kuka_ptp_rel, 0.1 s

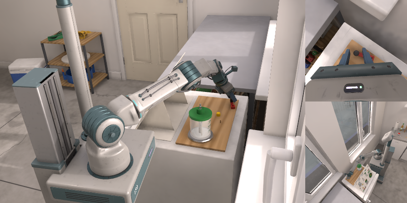R joints -49 78 43 47 105 -50 63, 462 686 45, 42 27 -87, 55 -83 0, 38. Torso joints 550. Base. Camera 477 -793 885, -25 83 -50, 97 24 -8

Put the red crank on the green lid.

PTP_REL {A1 0.16, A2 -0.10, A3 -0.08, A4 0.36, A5 -0.09, A6 0.16, A7 0.20}
